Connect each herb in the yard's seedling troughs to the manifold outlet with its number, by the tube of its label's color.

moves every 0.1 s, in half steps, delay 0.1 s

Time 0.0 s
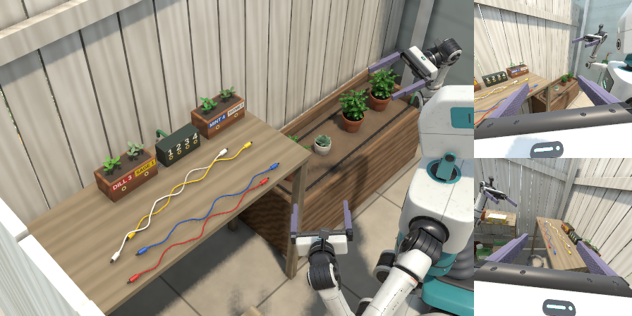C546 R612792620410523462458488590128e675848666 L552807503509518598598483494128e578863430

hold
R500496500 L500496500
R500486500e500486500 L500486500e500486500
R500474500e500474500 L500474500e500474500
R500462500e500462500 L500462500e500462500
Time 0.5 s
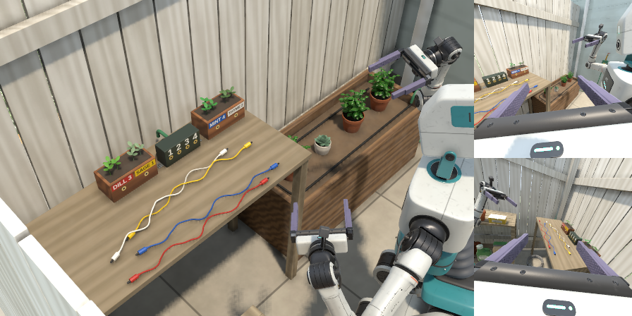C546 R612789620410523462458488590128e675847666 L552805504509518598598483494128e578862430

R500452500e500452502 L500452500e500452498
R500448500e500448502 L500448500e500450498
R500452500e500452500 L500452500e500454498
R500458500e500458500 L500458500e500458500
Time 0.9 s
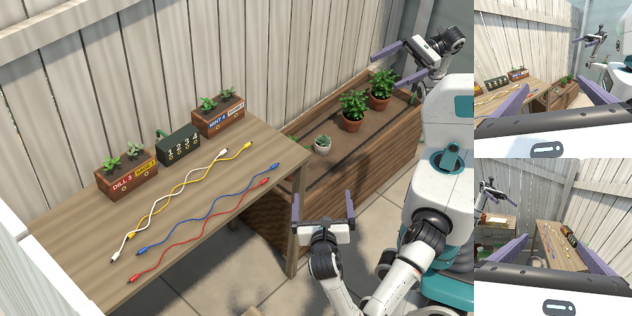C546 R612779620411523462458488590128e675837667 L552795503509518598598483494128e577852430

R500460500e500460500 L500460500e500460500
R500460500e500460500 L500460500e500460500
R500460500e500460500 L500460500e500460500
R500460500e500460500 L500460500e500460500
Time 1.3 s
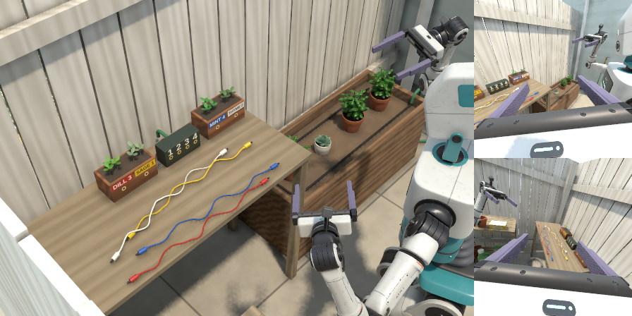C546 R612770620411523462458488590128e675828667 L552786503509518598598483494128e577843429

R500462500e500462500 L500462500e500462500
R500464500e500464500 L500464500e500464502
R500462500e500462500 L500462500e500462502
R500460500e500460500 L500460500e500460502
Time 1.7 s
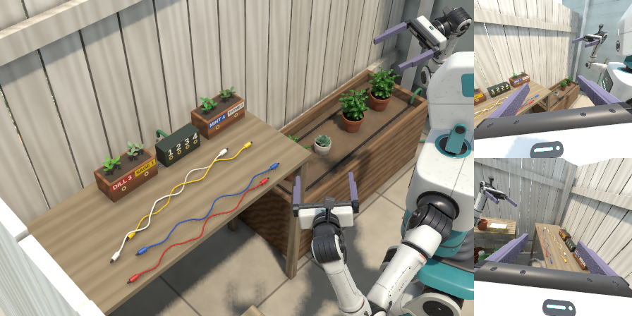C546 R612761620411523462458488590128e675819667 L552777503509518598598483494128e577834430

R500462500e500464498 L500462500e500462502
R500472500e500472498 L500472500e501472506
R500486500e500486498 L500486500e501486504
L500496500
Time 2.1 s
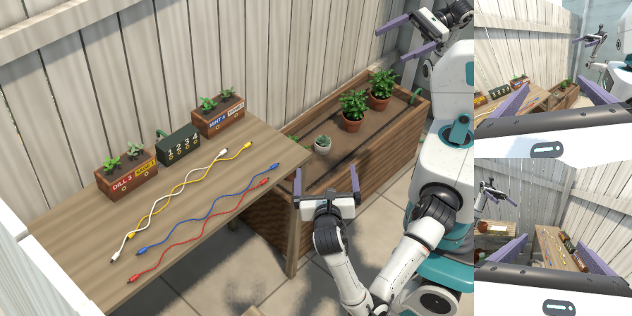C546 R612755620410523462458488590128e675812666 L552770503509518598598483494128e578826430

hold
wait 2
R500498500
B500500503
B500500514
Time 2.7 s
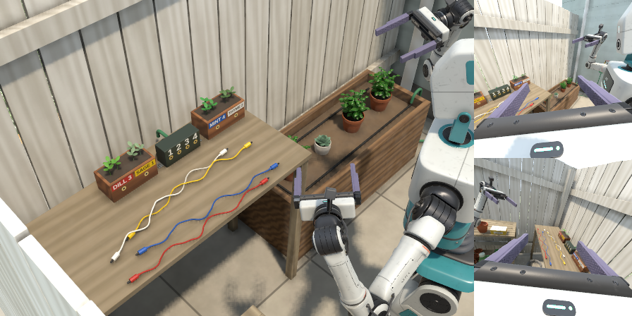C546 R612754620410523462458488590128e675811666 L552770503509518598598483494128e578826430

B500500529
B500500543
R498500498 L499500496 B500500555
R498500498 B500500564
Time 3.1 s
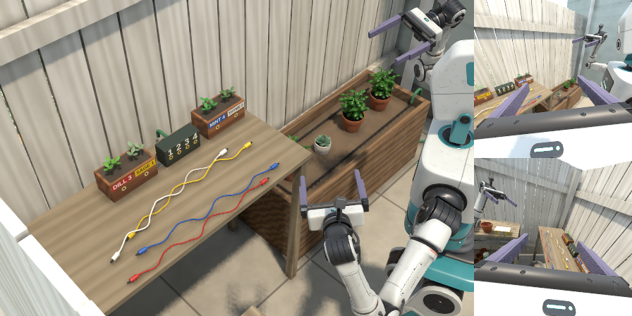C546 R607754617413523457453488588128e664811667 L554770497504518598599483499128e586826424

B500500569
B500500572
B500500571
B500500566
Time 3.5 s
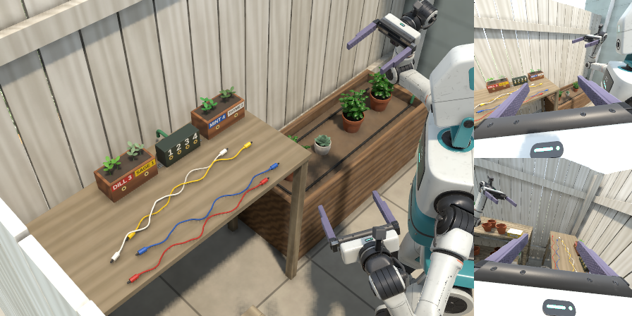C546 R588754602425523438435488575128e636811664 L565770473481518597596483522128e609826410

B500500558
B500500548
B500500535
B500500520
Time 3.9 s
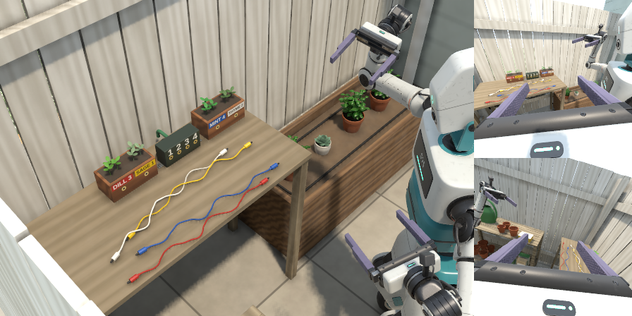C546 R577754587437523426422488562128e613811656 L577770456464517592591483539128e632826402

R502500502 B501500506
R503500504 L499500504 B507500500
B517500499
B527500500
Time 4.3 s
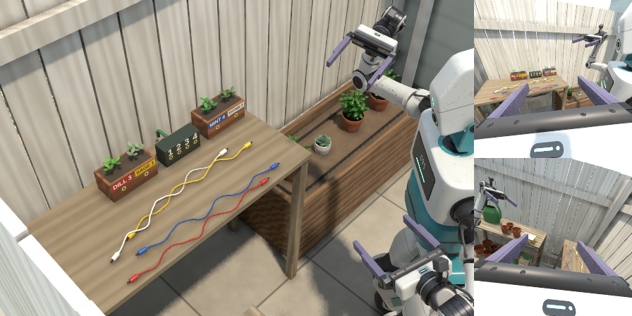C546 R575754584440523423420488559128e608811655 L579770453461518590589483542128e636826401

B536500500
B544500500
B552500500
B558500500
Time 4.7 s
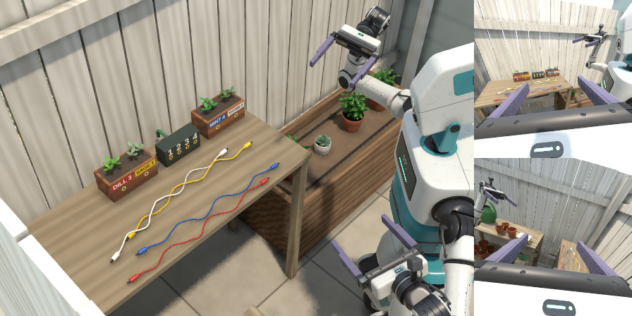C546 R560754584440523424420488559128e593811655 L564770453461518590589483542128e621826401

B562500500
B565500500
B567500500
B568500500
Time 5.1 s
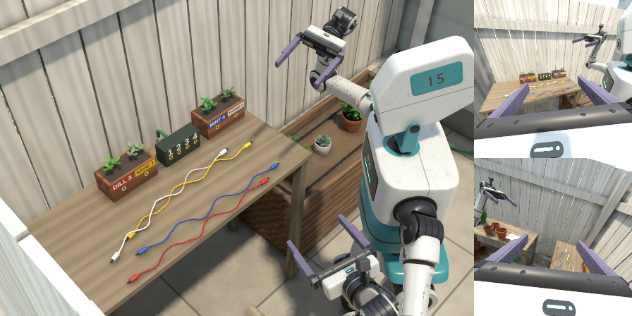C546 R533754584440523424420488559128e566811655 L537770453461518591589483542128e594826401

B567500500
B565500500
B561500500
B556500500
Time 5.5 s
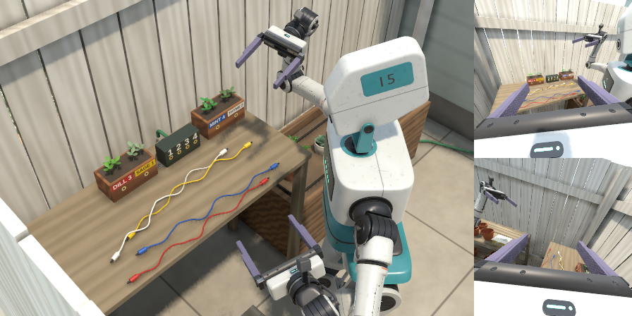C546 R504754584440523424420488559128e537811654 L507770453461518591589483542128e565826401

L502498500 B549500500
R502498500 B542500500
B534500500
B524500500
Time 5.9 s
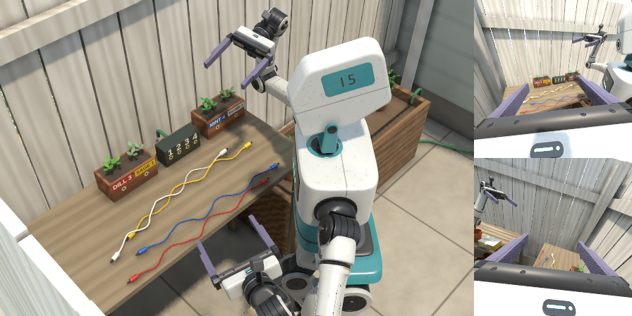C546 R481754584440523424420488559128e515811654 L485770453461518591589483541128e543826401

B514500500
B505500499
B501500492
B500500479
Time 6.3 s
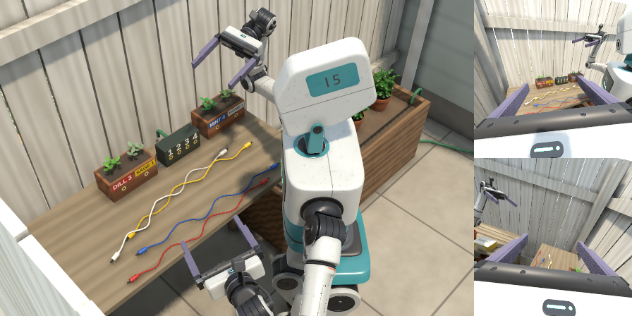C546 R474754584440523424420488559128e507811654 L478770453461518591589483541128e535826401

B500500465
L496500503 B500500453
R502500502 L498500502 B500500443
B500500435
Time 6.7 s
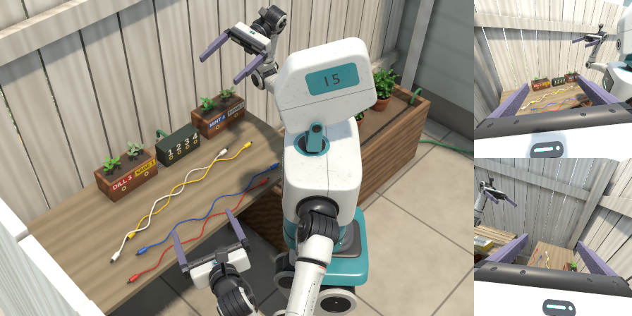C546 R480754592433523430426488567128e520811659 L471770461470518594593483533128e523826404

R500500502 B500500429
R500500502 L500500502 B501500426
B501500426
B500500429
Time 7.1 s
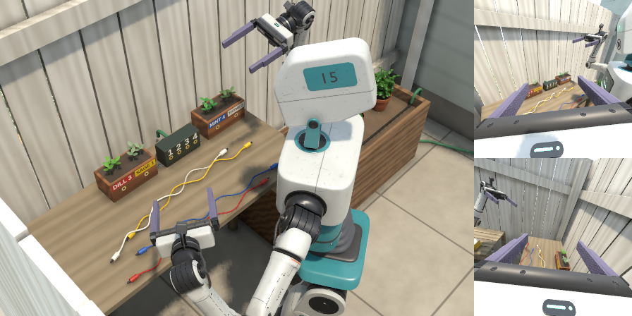C546 R495754609419523445442488581128e548811666 L458770483491518598598483512128e497826415

B500500435
B500500443
B500500452
L500500498 B500500464
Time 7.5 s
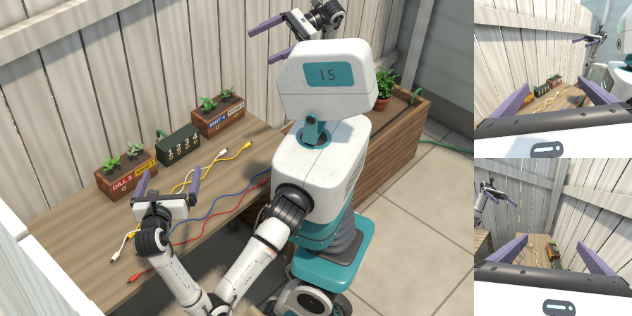C546 R510754620411523461458488590128e575811666 L451770503509518598598483495128e475826431

R500500498 B500500477
R498500498 L499500496
R496500499
R498500498
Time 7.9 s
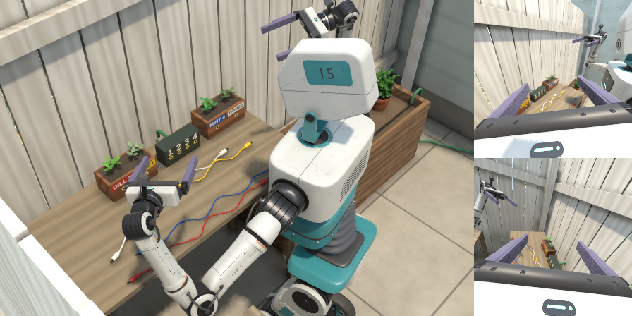C546 R518754625407523470466488593128e585811665 L449770513518518597597483485128e468826438

hold
hold
hold
hold
R496512501503500495460 L492514499496500501460
